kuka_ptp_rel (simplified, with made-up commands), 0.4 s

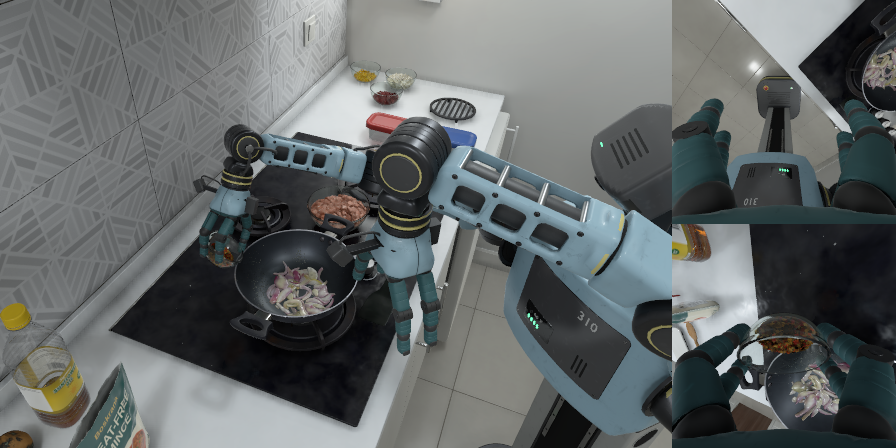R joints 65 66 -40 70 -93 92 -46, 556 -473 1059, 35 27 -90, -63 -64 -44, 62, tips 19 -40 131, 19 39 131, -19 43 131, -19 -43 131. L joints 152 -9 -126 56 -18 100 -40, 409 -49 1279, 0 0 -100, 0 -100 0, 112, tips 19 66 131, 19 -66 131, -19 -66 131, -19 66 131. Torso joints 702. Camera 668 344 1790, -31 -70 -64, -92 38 3

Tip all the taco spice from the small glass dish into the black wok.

R: PTP_REL {A1 -1.01, A2 0.41, A3 0.56, A4 1.35, A5 2.16, A6 -0.20, A7 -15.10}
R: GRIP(47.3)
L: PTP_REL {A1 -0.03, A2 -0.02, A3 -0.01, A4 -0.05, A5 -0.01, A6 0.01, A7 -0.01}
